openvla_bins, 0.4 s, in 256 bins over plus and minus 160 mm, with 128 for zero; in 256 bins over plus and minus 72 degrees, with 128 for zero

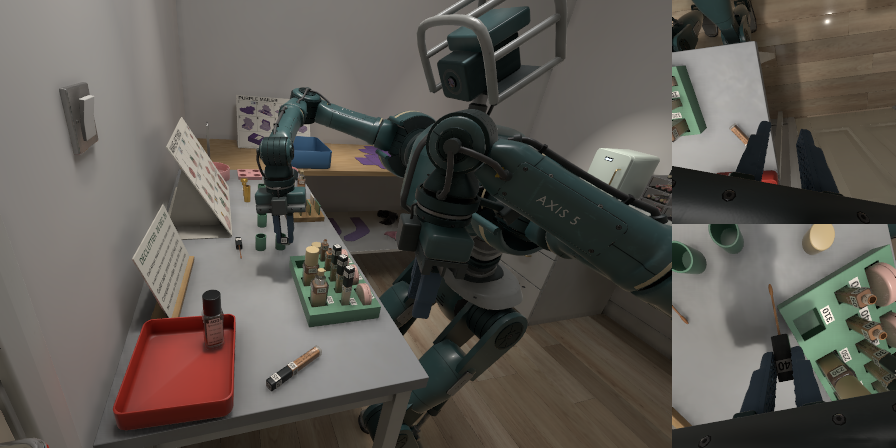R -123 32 823, 2 91 42, 100 -3 1, 17. L 110 99 449, -11 89 44, -5 43 -90, 28. Base. Camera 1305, 11 -90 -43

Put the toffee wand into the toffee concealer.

165 105 116 89 113 115 28 128 128 128 128 128 128 66 128 128 128
